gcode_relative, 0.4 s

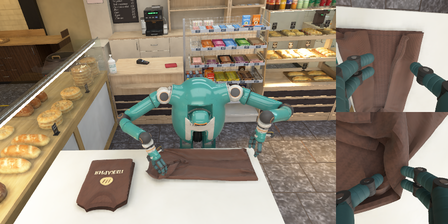R 429 -249 881, 33 38 -87, 56 66 50, 26, tips 0 -22 145, 12 21 146, -12 21 146. L 373 295 995, 1 -14 -99, 100 1 1, 55, tips 0 37 145, 12 -35 147, -12 -35 147. Base. Camera 1369 -116 1910, -84 -6 -54, -4 100 -5

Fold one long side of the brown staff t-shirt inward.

T1 G91 G1 X0.0 Y0.0 Z0.0 A0.0 B0.0 C0.0 S7.9
T1 M100 (thumb) 0.0 8.4 0.0
T1 M100 (index) 0.0 -7.3 0.0
T1 M100 (middle) 0.0 -8.9 0.1
T2 G91 G1 X0.0 Y0.0 Z0.0 A0.0 B0.0 C0.0 S55.3
